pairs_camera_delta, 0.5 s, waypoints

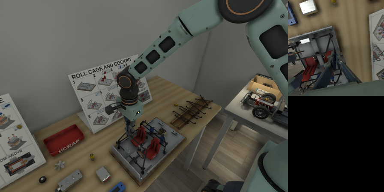R -63 164 673, -5 81 59, -70 -44 56, 3. Base. Camera 596, 4 -81 -59

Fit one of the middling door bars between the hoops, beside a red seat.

position x=+0 y=+5 z=+4 rotation rx=-0.1 ry=+0.0 rz=+0.0 grip=-3
